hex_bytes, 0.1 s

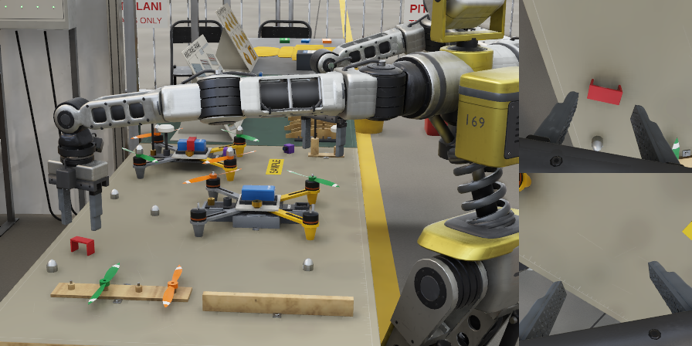R 156 525 2010, -1 100 1, -71 -1 70, 96. L -346 553 1551, 0 100 0, 88 0 -47, 62. Base. Camera 619, 0 28 96, 100 0 0

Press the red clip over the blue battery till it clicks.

80080080080080080020F8037F880C800800800705800800800
